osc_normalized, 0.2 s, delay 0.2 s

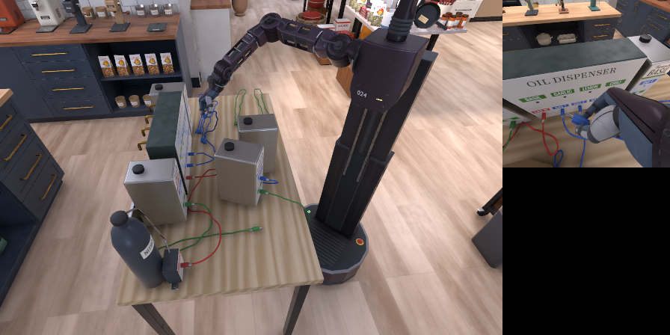R 398 -567 1146, 45 42 -79, 20 -91 -37, 3, tips 13 30 104, 13 52 105, 6 38 52, -9 36 47, -18 35 43. Base. Camera 1045 208 1830, -54 -44 -71, -63 78 0

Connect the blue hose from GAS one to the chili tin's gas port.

[0.000, 0.000, 0.000, 0.000, 0.000, 0.000, 1.00, -0.010, 0.008, 0.001, 0.000, 0.000, 0.000, 0.000, 0.000, 0.000, 0.000, 0.000, 0.000, 0.000, 0.000, 0.000, 0.038, 0.042, 0.001]
